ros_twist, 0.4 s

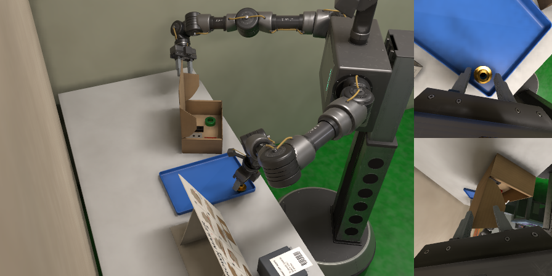R 698 -157 194, -19 81 -56, -75 -49 -45, 46. L 416 298 36, 24 -16 -96, -56 -83 0, 52. Base. Camera 413 1512 1370, 8 -73 -68, -99 -12 1

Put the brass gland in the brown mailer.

right_twist: {linear: {x: 0.000, y: 0.000, z: 0.000}, angular: {x: 0.00, y: 0.00, z: 0.00}}
right_gripper: {position: 0.046}
left_twist: {linear: {x: 0.001, y: 0.001, z: -0.034}, angular: {x: 0.00, y: 0.00, z: 0.00}}
left_gripper: {position: 0.052}
cmd_vel: {linear: {x: 0.000, y: 0.000}, angular: {z: 0.000}}
